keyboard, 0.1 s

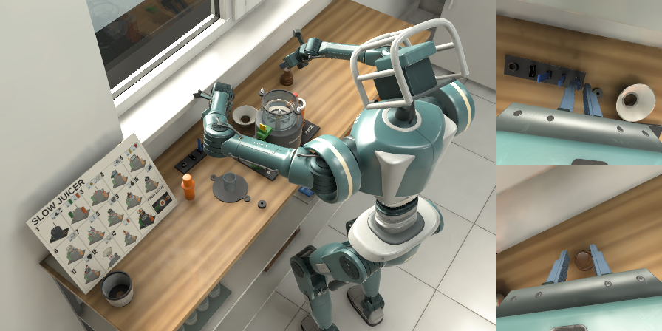R 155 1393 1655, -40 76 51, 78 -1 63, 40. L -128 1401 1316, -20 97 17, 65 0 76, 16. Base. Camera 2271, 0 78 63, 100 0 0

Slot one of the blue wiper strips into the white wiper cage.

L> x16
